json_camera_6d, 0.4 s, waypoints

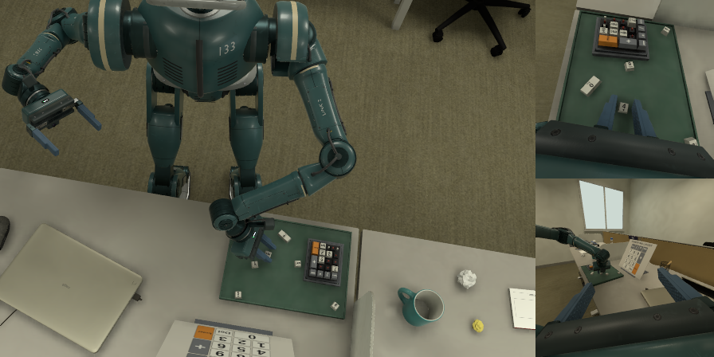R -448 -97 1218, 73 67 -16, -61 53 -59, 110. L 3 196 1384, 52 53 67, -31 85 -42, 27. Base. Camera 2117, 9 -42 -90
{"right": {"position": [-0.448, -0.097, 1.218], "rotation": [0.307, -0.524, -0.794, -0.612, 0.530, -0.587], "gripper": 0.110}, "left": {"position": [0.003, 0.196, 1.384], "rotation": [0.792, -0.012, -0.610, -0.314, 0.849, -0.425], "gripper": 0.027}, "base": [0.000, 0.000, 0.000]}

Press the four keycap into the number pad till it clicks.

{"right": {"position": [-0.448, -0.097, 1.218], "rotation": [0.307, -0.524, -0.794, -0.612, 0.530, -0.587], "gripper": 0.110}, "left": {"position": [0.002, 0.197, 1.384], "rotation": [0.795, -0.006, -0.606, -0.315, 0.851, -0.421], "gripper": 0.010}, "base": [0.000, 0.000, 0.000]}
